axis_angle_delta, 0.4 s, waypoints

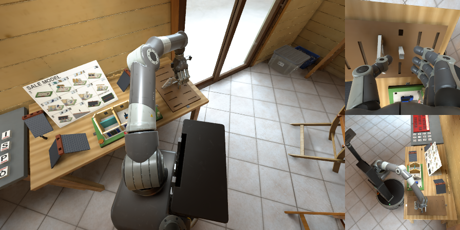R 32 -703 95, -6 8 -99, -64 76 10, 52, tips 0 -38 176, 30 36 178, 0 37 178, -30 37 178. Base. Head -80 57. Camera -48 87 810, 9 -54 -83, -99 -17 0

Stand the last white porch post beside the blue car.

position: 0.0 0.0 -2.6; rotation: -0.10 0.39 0.92 0.3; gripper: 2.8; thumb: 0.0 1.2 0.0; index: 0.0 -1.2 0.0; middle: 0.0 -1.2 0.0; ring: 0.0 -1.2 0.0
base: 0.0 0.0 0.0
